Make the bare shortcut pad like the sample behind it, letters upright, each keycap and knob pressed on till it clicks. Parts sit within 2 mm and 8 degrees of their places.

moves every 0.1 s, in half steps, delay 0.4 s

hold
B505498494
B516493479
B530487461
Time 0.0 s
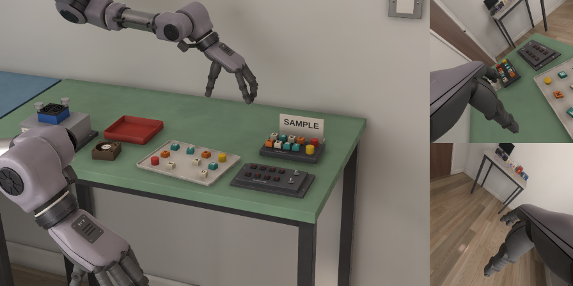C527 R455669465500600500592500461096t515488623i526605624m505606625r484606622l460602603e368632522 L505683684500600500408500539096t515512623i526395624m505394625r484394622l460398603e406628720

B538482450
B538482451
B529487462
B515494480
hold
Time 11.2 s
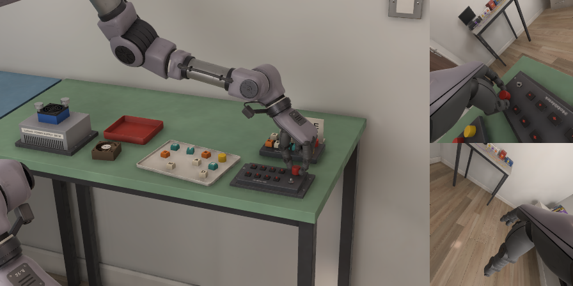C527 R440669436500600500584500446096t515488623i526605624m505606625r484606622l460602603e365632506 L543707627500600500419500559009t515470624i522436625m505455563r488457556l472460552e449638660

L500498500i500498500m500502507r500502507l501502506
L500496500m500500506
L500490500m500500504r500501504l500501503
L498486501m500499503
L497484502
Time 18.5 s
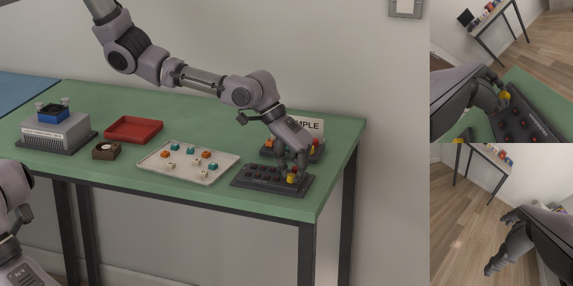C527 R440669436500600500584500446096t515488623i526605624m505606625r484606622l460602603e365632506 L539707617500600500419500559006t516468624i522439625m505454562r488457556l472460551e445640654

Lt500500499i500499500
Lt500501500i500499500
Lt500505500i501495500m500500501r500500501
Lt499506500i500495500m500501505r500502505l500501504
Lt499504500m500502507r500501505l500501505
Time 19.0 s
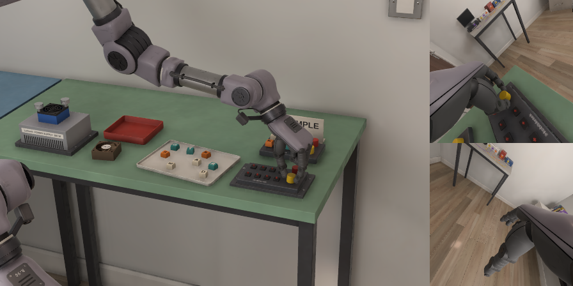C527 R440669436500600500584500446096t515488623i526605624m505606625r484606622l460602603e365632506 L539707617500600500419500559009t516470624i522437625m505454562r488457556l472460551e445640655

L500498500m500502507r500501505l500501505
L500490500m500500506r500501505l500501505
L500484500m500500504r500501505
L497482500m500500503l500501503
L491484502500498500500
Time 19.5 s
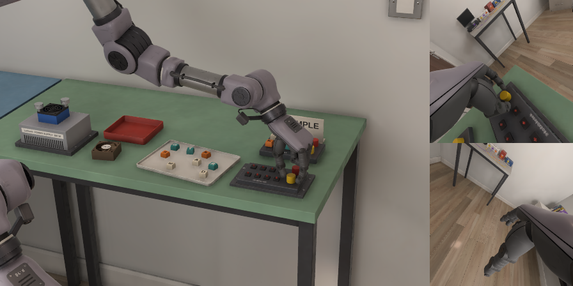C527 R440669436500600500584500446096t515488623i526605624m505606625r484606622l460602603e365632506 L539707617500600500419500559017t515476624i522432626m505456568r488459560l473461555e445640655

L471486512500494500500
L450486521500492500500t500498500i500501500
L423492532501488502500t500496499i499504499
L410496537500486500500t500499500i500501500
L404500540500484500500
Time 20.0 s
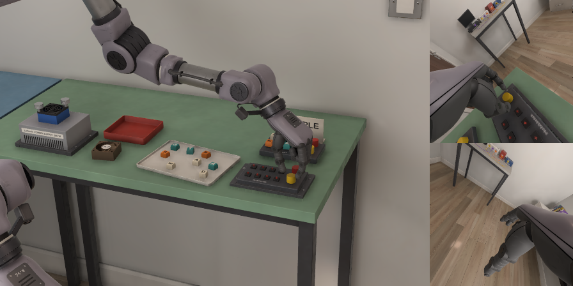C527 R440669436500600500584500446096t515488623i526605624m505606625r484606622l460602603e365632506 L538703617500600500419500558017t515476624i522431626m505457574r489460566l473462559e442641658

L404502540498484501500
L401502539498484501500
L400502540500484500500
L400502540500484500500
L400500540500484500500
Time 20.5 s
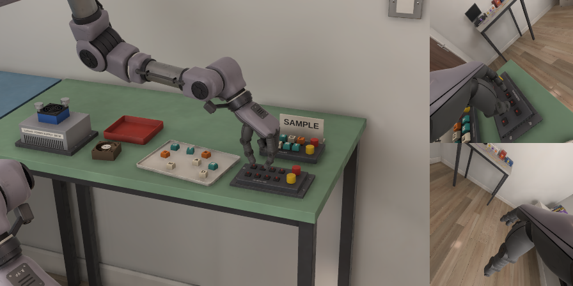C527 R440669436500600500584500446096t515488623i526605624m505606625r484606622l460602603e365632506 L516701627500600500412500547014t515474624i522433625m505457574r489460566l473463559e419643673

L404502540501486502500
L402502541500486503500
L406506538498484501500
L412512536500486500500
L436514525500490500500
